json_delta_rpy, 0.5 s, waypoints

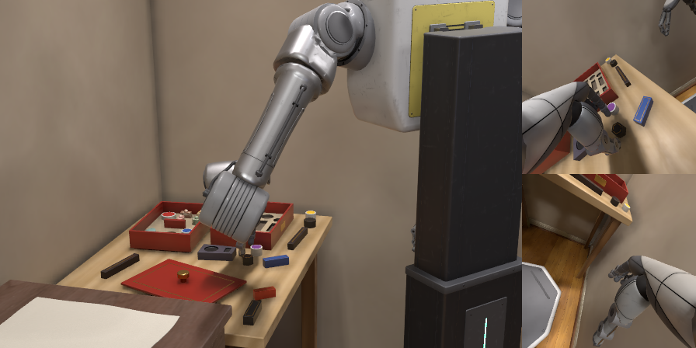R 224 -245 766, -12 -6 -99, 93 35 -13, 104, tips 9 -10 133, 25 112 135, 7 113 135, -11 113 131. L 340 267 851, 2 -3 -100, -69 72 -3, 30, tips 13 -16 134, 16 -79 136, 7 -47 80, -11 -43 71. Base. Camera -1106 1040 1519, 83 -47 -29, -50 -87 -2

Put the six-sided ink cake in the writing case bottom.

{"right": {"position": {"x": 0.4, "y": -0.5, "z": -0.3}, "rotation": {"roll": -0.1, "pitch": 0.3, "yaw": 0.1}, "thumb": {"thumb_x": 0.0, "thumb_y": 0.1, "thumb_z": 0.0}, "index": {"index_x": 0.0, "index_y": -0.1, "index_z": 0.0}, "middle": {"middle_x": 0.0, "middle_y": -0.1, "middle_z": 0.0}, "ring": {"ring_x": 0.0, "ring_y": -0.1, "ring_z": 0.0}}, "left": {"position": {"x": 2.8, "y": -0.8, "z": -27.6}, "rotation": {"roll": 0.0, "pitch": 0.2, "yaw": 0.4}, "grip": 0.18, "thumb": {"thumb_x": 1.4, "thumb_y": -7.7, "thumb_z": 0.0}, "index": {"index_x": 0.1, "index_y": 11.2, "index_z": 0.1}, "middle": {"middle_x": 0.0, "middle_y": 0.0, "middle_z": -0.8}, "ring": {"ring_x": 0.0, "ring_y": -0.2, "ring_z": -0.2}}, "base": {"forward": 0.0, "left": -0.1, "turn_left": 0.0}}
